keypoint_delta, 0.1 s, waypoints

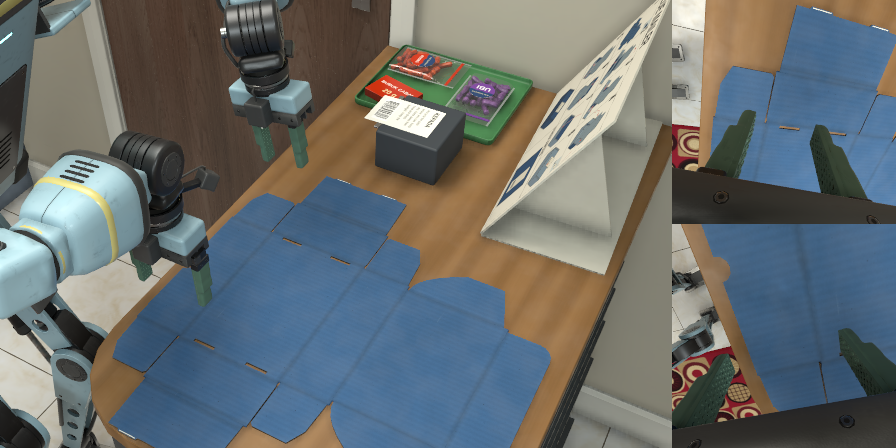R -225 873 825, 3 100 -2, 87 -4 -50, 93. L -79 807 1024, 15 99 -7, 86 -17 -48, 50. Base. Camera 923, 0 68 73, 100 0 0

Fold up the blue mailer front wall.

R500535500500500499501500501 L500500499 B500501500
